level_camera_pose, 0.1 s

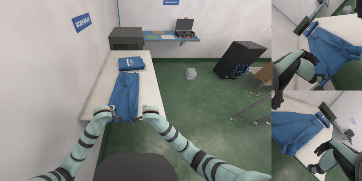R 59 554 299, 1 100 0, 1 0 100, 38, tips 13 14 104, 18 65 105, 3 65 105. L -145 554 299, 0 100 -1, 7 -1 -100, 38, tips 13 -14 104, 18 -65 105, 4 -65 105. Base. Head 0 45. Camera 689, 0 73 69, 100 0 0
R515638325501600500501500600038t500500500i500500500m500500500 L464638325500600499507499400038t500500500i500500500m500500500 B500500500 E500500

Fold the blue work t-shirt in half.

R508641330501600500502500600038 L459641330500600500511500401038 E500499
